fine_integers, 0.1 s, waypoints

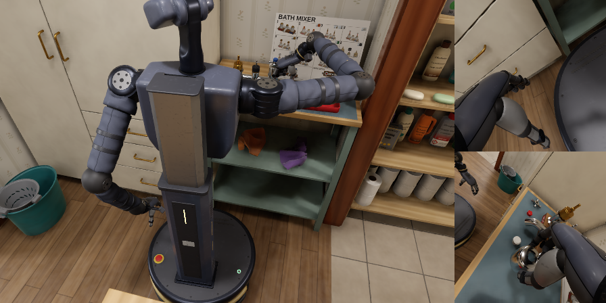R 471 -289 955, 0 0 -100, 8 100 0, 28, tips 15 17 124, 15 76 125, 6 44 64, -10 41 57, -22 41 52. L 68 242 409, 0 0 -100, -100 0 0, 96, tips 15 12 123, 21 -106 124, 4 -106 125, -13 -107 122, -28 -104 102. Base. Camera -770 -228 1673, 72 10 -68, 16 -99 1
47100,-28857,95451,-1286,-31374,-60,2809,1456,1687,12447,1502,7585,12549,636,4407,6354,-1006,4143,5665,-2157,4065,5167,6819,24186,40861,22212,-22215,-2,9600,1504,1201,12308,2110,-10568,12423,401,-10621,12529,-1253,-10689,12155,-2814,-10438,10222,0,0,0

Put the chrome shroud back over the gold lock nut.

50160,-22751,101284,-5046,-30966,-13,1389,1641,3519,12137,1714,5831,12230,636,4443,6288,-1002,4271,5557,-2146,4139,5096,6742,24187,40835,22214,-22217,2,9600,1502,1196,12309,2111,-10564,12424,401,-10617,12530,-1255,-10692,12153,-2815,-10436,10223,-4,12,1
